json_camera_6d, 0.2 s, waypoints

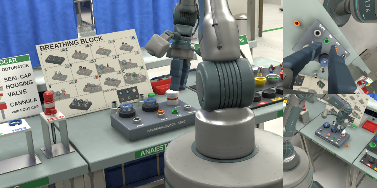R 117 -23 1620, -13 99 9, -55 0 -84, 24. Base. Camera 673, -6 -94 -34
{"arm": {"position": [0.117, -0.023, 1.620], "rotation": [0.826, 0.153, -0.543, -0.550, 0.003, -0.835], "gripper": 0.024}, "base": [0.000, 0.000, 0.000]}

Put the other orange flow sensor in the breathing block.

{"arm": {"position": [0.163, -0.020, 1.652], "rotation": [0.966, 0.029, -0.255, -0.257, 0.044, -0.966], "gripper": 0.024}, "base": [0.000, 0.000, 0.000]}
